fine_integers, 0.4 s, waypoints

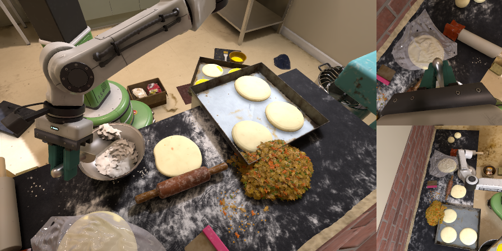R 422 -632 220, -1 -58 -82, -100 1 0, 21. Camera 714 -743 653, -14 58 -80, 96 28 4
42154,-63161,22024,18564,-18808,5854,2128

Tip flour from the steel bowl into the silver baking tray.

42145,-63144,22042,18577,-18824,5834,0
